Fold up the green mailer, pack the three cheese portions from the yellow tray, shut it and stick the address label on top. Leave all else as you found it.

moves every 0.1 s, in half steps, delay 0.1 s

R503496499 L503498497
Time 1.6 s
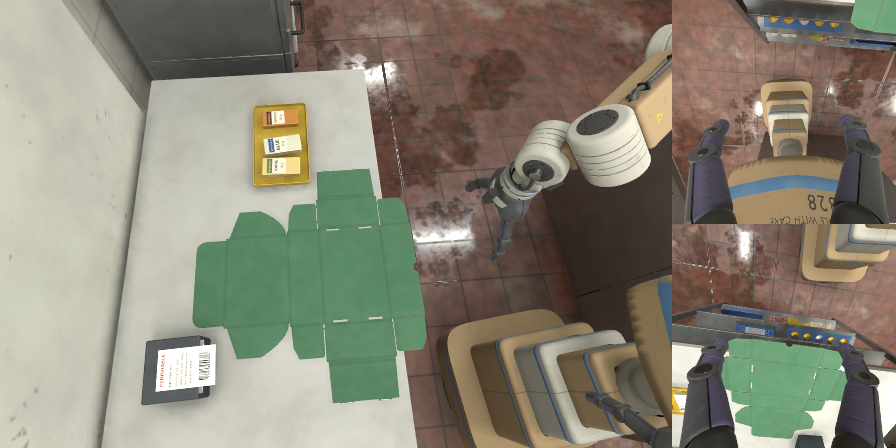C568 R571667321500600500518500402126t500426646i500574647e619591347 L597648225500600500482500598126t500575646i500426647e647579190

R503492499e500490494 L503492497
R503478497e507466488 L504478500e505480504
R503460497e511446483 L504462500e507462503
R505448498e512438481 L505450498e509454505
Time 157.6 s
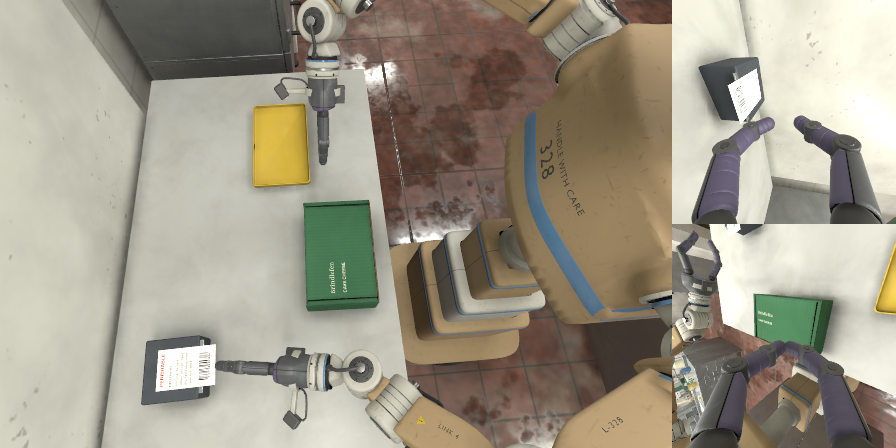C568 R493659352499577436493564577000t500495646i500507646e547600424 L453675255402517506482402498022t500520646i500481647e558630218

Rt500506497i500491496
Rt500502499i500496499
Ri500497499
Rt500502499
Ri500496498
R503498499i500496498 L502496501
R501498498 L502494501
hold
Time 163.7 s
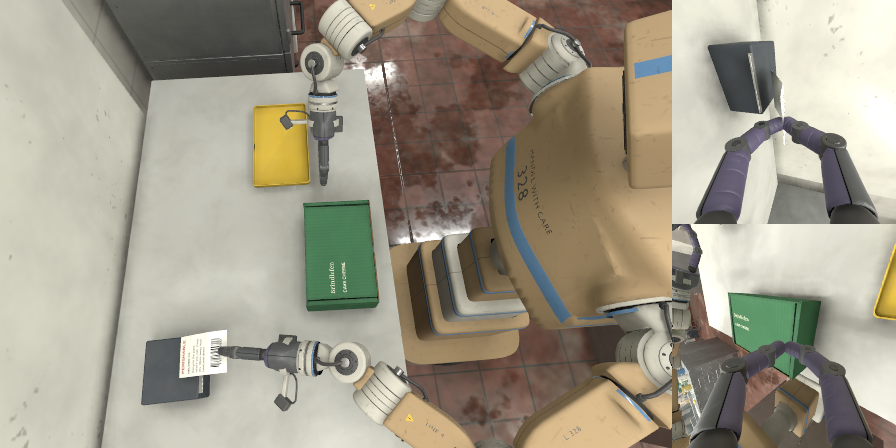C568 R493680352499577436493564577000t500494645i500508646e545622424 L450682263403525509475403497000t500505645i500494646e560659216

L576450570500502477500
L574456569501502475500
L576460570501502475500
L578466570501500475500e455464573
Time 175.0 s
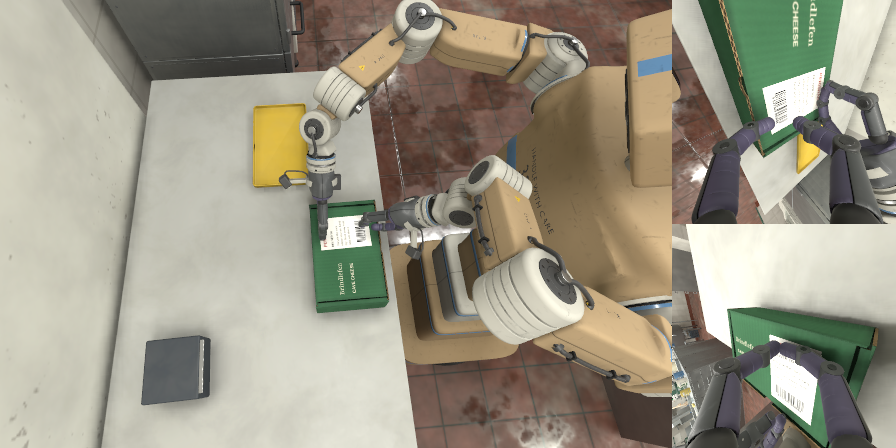C568 R492694325500576435492565576000t500489645i500502643e538631405 L519690327438578514421438495020t500518646i500482647e556610272

R511482506500494500500 L490464419514504486500t500518500i500482500
R527480502 L489458400517506483500t500519500i500481500
R545484500t500512495i500487493 L492460398516506480500e516502339
R556490500t500523487i500470480 L491462400516506480500e531510345
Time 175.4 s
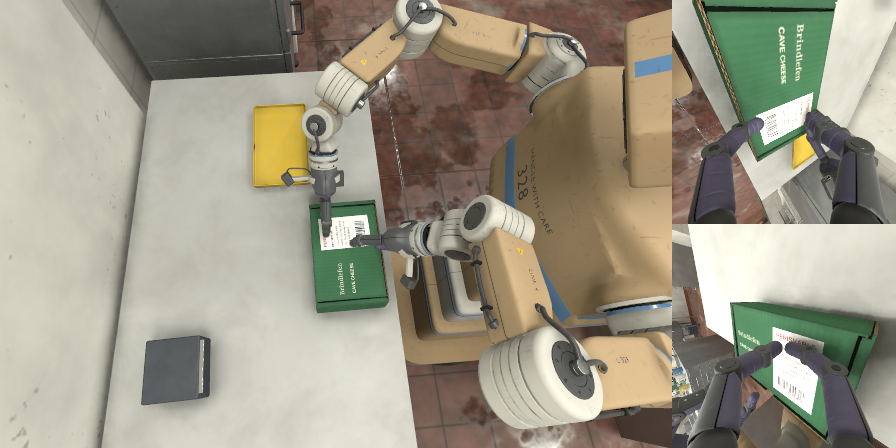C568 R495691326501576435490564576001t500491644i500509645e538630407 L517683312447581523415447492053t500536646i500466647e555608250

R556496498t500494503i500505503 L489464400516506480500
R539506498i500507504 L487470399518506481500
R524514498 L486472396519506479500
R511520500t500498501i500502502 L487476394519506479500
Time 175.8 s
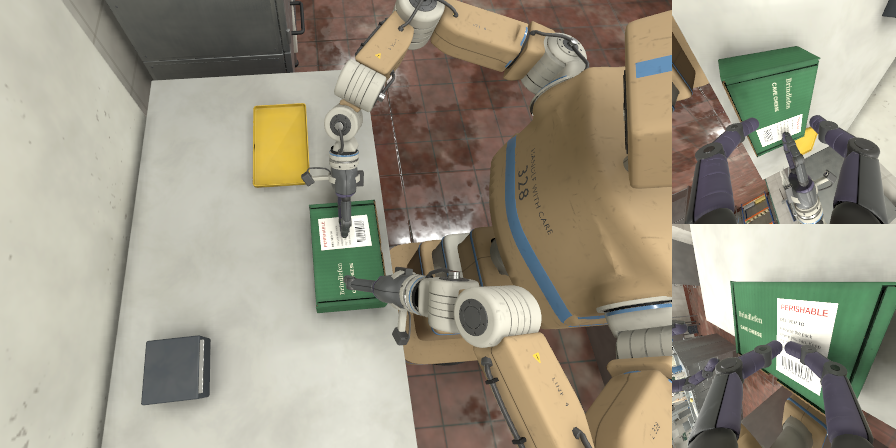C568 R504691326501576435490564576001t500490645i500508645e540630414 L515677294458584534409459491060t500538646i500462647e563612220

R506516502t500501500i500499500 L486478396516506480500
R506500507t500502500i500499501 L486484396516506480500
R512484509t500498500i500500501 L487486405515506482500
R529480507t500510495i500488493 L494490438511504489500
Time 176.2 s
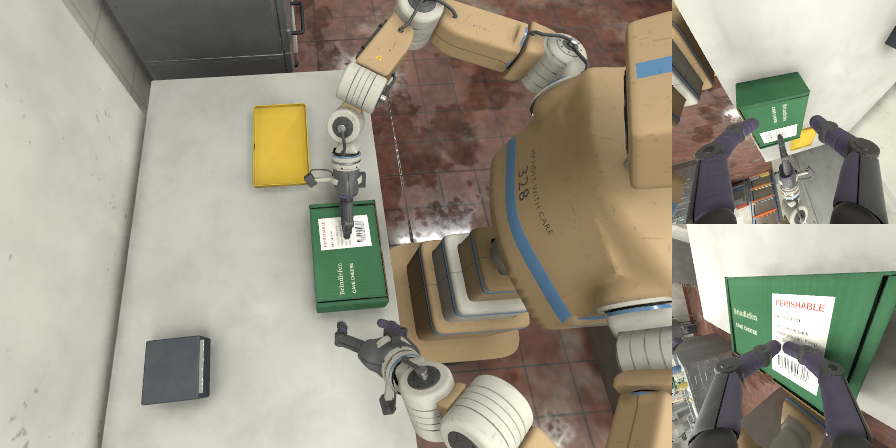C568 R506693326501577436490564576001t500489646i500507646e540632415 L511673269474584548403476490060t500538646i500462647e574618204

R551486502t500521488i500471481
R549500499t500528483i500464472
R534512500t500499502i500503503
R517520500t500497502i500504503
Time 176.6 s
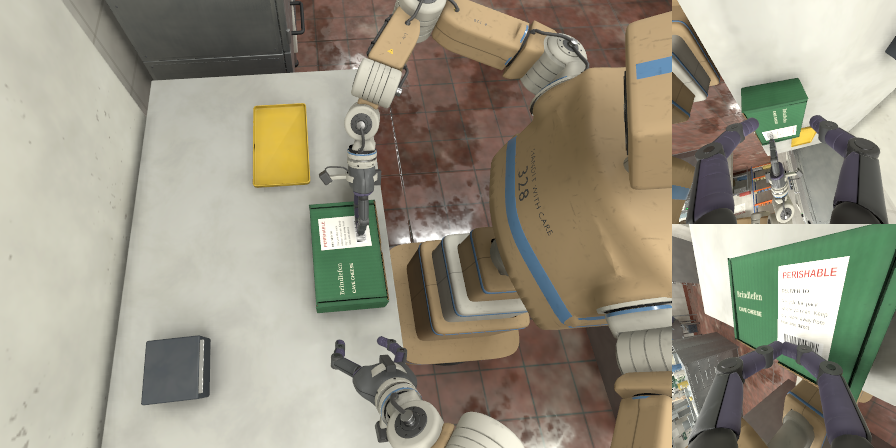C568 R514692326501576435490564576000t500492644i500503643e541631419 L511672264477583551403479491060t500539646i500462647e576619201

R506520500i500504503
R504514501t500501500
Rt500502500
hold
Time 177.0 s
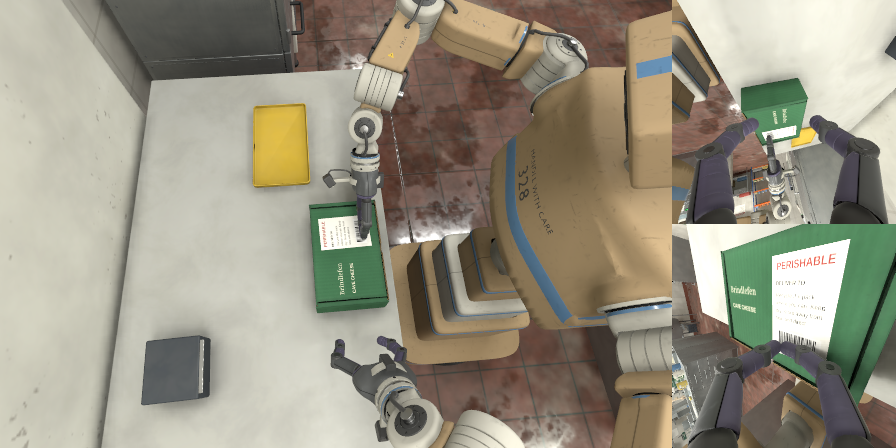C568 R515694326501576435490564576000t500489646i500502645e541633420 L511672264477583551403479491060t500539646i500462647e576619201

Rt500503500
hold
Rt500502499i500506501
Rt500503497i500501499 L502498501
hold
Ri500501500 L502500501
Rt500503499
Ri500502501 L502498501
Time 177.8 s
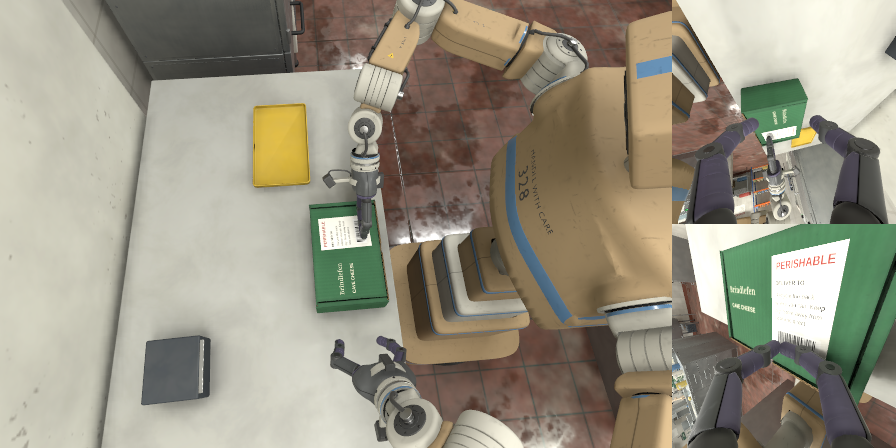C568 R515694326501576436490564576000t500489645i500501644e541633420 L511673264477583551403479491060t500539646i500462647e576619201

Rt500502499
R502492505t500499499i500506502
R503466514t500487501i500520504
R499440530t500475501i500533503
R493428551499498502500t500473500i500533501
